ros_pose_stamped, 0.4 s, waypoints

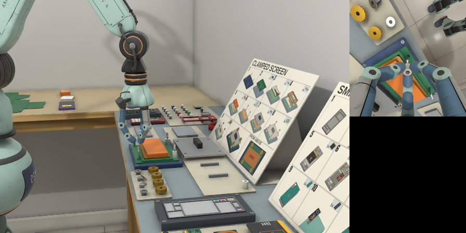R 361 -71 80, 1 -1 -100, -47 88 -1, 9, tips 0 -13 146, 11 6 147, -11 6 146. Base. Camera 250 -1191 410, 18 95 -24, 98 -19 -1
pose: {position: {x: 0.3611, y: -0.0709, z: 0.0799}, orientation: {x: -0.244, y: 0.970, z: -0.003, w: 0.002}}
gripper: {position: 0.0093}
thumb: {thumb_x: 0.0000, thumb_y: -0.0127, thumb_z: 0.1462}
index: {index_x: 0.0110, index_y: 0.0058, index_z: 0.1465}
middle: {middle_x: -0.0111, middle_y: 0.0064, middle_z: 0.1461}
base: {forward: 0.0000, left: 0.0000, turn_left: 0.000}

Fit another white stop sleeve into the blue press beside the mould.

pose: {position: {x: 0.3618, y: -0.0709, z: 0.0764}, orientation: {x: -0.244, y: 0.970, z: -0.001, w: 0.001}}
gripper: {position: 0.0000}
thumb: {thumb_x: 0.0000, thumb_y: -0.0068, thumb_z: 0.1443}
index: {index_x: 0.0046, index_y: 0.0018, index_z: 0.1430}
middle: {middle_x: -0.0060, middle_y: 0.0026, middle_z: 0.1431}
base: {forward: 0.0000, left: -0.0001, turn_left: 0.000}
